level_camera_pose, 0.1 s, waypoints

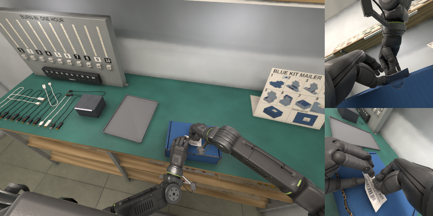R 132 588 319, -14 99 6, -39 -11 91, 0, tips 12 36 102, 18 42 106, 3 40 103, -11 42 102, -23 44 92. L 106 575 291, 43 34 84, 7 91 -41, 12, tips 13 -27 105, 17 -51 106, 3 -51 106, -10 -51 102, -23 -53 91. Base. Head 12 50. Camera 1478, 0 77 64, 100 0 0
R533647330486599506461489591000t500500500i500500500m500500500r500500500l500500500 L527644323543534584507591459012t500500500i500500500m500500500r500500500l500500500 B500500500 E500500

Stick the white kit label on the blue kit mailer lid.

R533648330486599505461490591000t501501500i500499500m500503502 L526644319543533584508591460011t500499500 E499500
